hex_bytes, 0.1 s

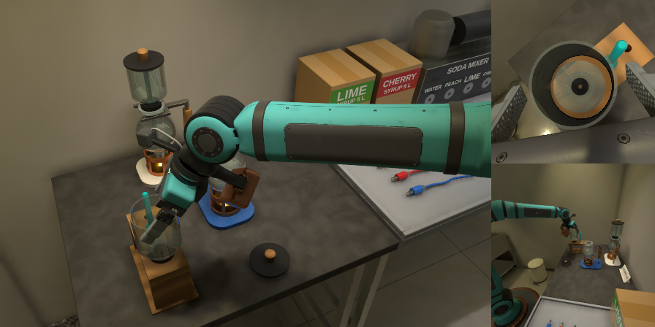R -158 576 528, -54 84 3, 5 0 100, 106. Camera 811, 0 66 75, 100 0 0

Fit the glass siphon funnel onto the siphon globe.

7FF80481A80080080009B
